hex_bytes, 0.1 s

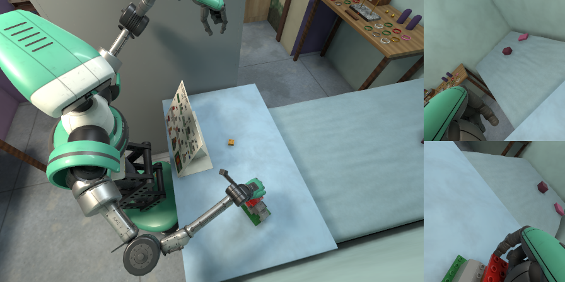R 146 862 272, 1 100 0, 82 -1 57, 39, tips 14 10 124, 15 82 125, 6 45 63, -10 43 56, -22 41 51. L 5 395 717, 11 99 2, -99 11 -4, 14, tips 15 -27 124, 15 -67 125, 7 -43 74, -10 -40 66, -21 -39 60. Base. Camera 1697, -2 85 53, 100 3 0

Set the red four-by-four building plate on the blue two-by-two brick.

800800800800800800C227FD7AE81380084E813800800800800800800800800800800800800800800800DBC800800800800800800800800800800800800800800800800800800
